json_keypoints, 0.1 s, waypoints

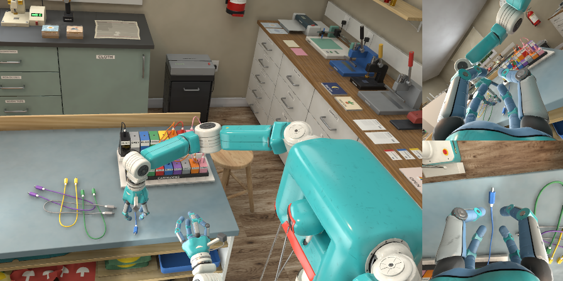R 563 -316 62, -1 0 -100, 63 -78 0, 39, tips 0 -26 123, 26 0 123, 0 26 123, -26 0 123. L 417 -151 184, 7 -96 26, -100 -8 0, 30, tips 0 22 123, 22 0 123, 0 -21 123, -22 0 123. Base. Camera 688 744 1123, -26 -78 -56, -96 24 12
{"right": {"points": [563.4, -316.0, 182.5, 544.0, -293.7, 62.5, 581.2, -339.2, 62.4], "thumb": [0.0, -25.7, 123.0], "index": [26.1, 0.0, 123.2], "middle": [0.0, 26.4, 122.7], "ring": [-25.8, 0.0, 123.3]}, "left": {"points": [407.9, -35.7, 152.6, 392.1, -153.2, 183.5, 441.6, -149.4, 183.5], "thumb": [0.0, 21.7, 123.1], "index": [21.8, 0.0, 123.3], "middle": [0.0, -21.4, 122.7], "ring": [-21.7, 0.0, 123.2]}, "base": [0.0, 0.0, 0.000]}

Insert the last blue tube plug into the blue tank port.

{"right": {"points": [566.3, -307.8, 162.3, 544.1, -291.3, 41.8, 579.5, -338.5, 43.3], "thumb": [0.0, -25.4, 122.9], "index": [26.2, 0.0, 123.2], "middle": [0.0, 27.2, 122.8], "ring": [-26.3, 0.0, 123.3]}, "left": {"points": [406.7, -35.6, 153.4, 392.2, -153.5, 183.4, 441.6, -149.1, 183.5], "thumb": [0.0, 20.9, 123.2], "index": [22.4, 0.0, 123.3], "middle": [0.0, -20.6, 122.9], "ring": [-20.9, 0.0, 123.3]}, "base": [0.4, 0.0, 0.000]}
